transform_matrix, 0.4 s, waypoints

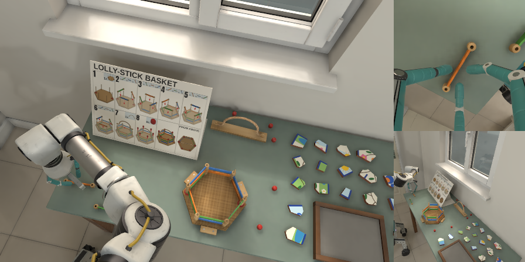R 428 121 42, 0 0 -100, -98 -22 0, 27, tips 0 -20 200, 17 10 199, -18 10 199. Base. Camera 287 -320 972, 46 12 -88, 36 -93 6
matrix: 0.218 -0.976 -0.003 0.428 -0.976 -0.218 -0.002 0.121 0.001 0.003 -1.000 0.042; gripper: 0.027; thumb: 0.000 -0.020 0.200; index: 0.017 0.010 0.199; middle: -0.018 0.010 0.199
base: 0.000 0.000 0.000

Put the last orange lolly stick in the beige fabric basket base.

matrix: 0.218 -0.976 -0.003 0.428 -0.976 -0.218 -0.002 0.121 0.001 0.003 -1.000 0.018; gripper: 0.013; thumb: 0.000 -0.012 0.200; index: 0.011 0.006 0.200; middle: -0.011 0.006 0.200
